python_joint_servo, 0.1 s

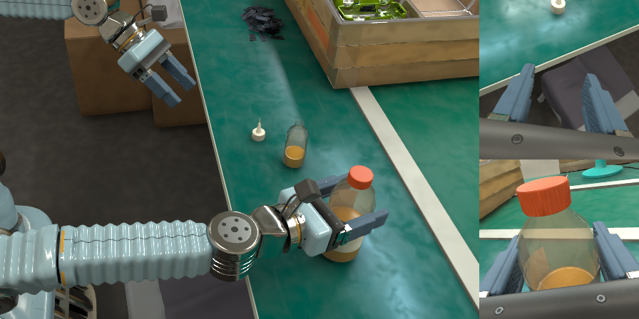R joints -6 23 -10 72 75 18 87, 759 -247 855, 95 29 -8, 29 -96 0, 71. L joints -9 -1 12 95 -3 46 160, 527 113 816, 63 -44 -65, -57 -82 0, 52. Torso joints 140. Camera 450 -718 1435, 17 70 -69, 98 -20 4
right.servo_j([-0.112, 0.398, -0.169, 1.255, 1.310, 0.314, 1.521])
right.gripper.move(0.071)
left.servo_j([-0.152, -0.021, 0.206, 1.652, -0.054, 0.797, 2.788])
left.gripper.move(0.052)
torso.move(0.140)

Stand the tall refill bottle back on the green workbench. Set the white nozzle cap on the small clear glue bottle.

right.servo_j([-0.116, 0.399, -0.176, 1.257, 1.299, 0.316, 1.537])
right.gripper.move(0.094)
left.servo_j([-0.152, -0.021, 0.206, 1.651, -0.054, 0.798, 2.788])
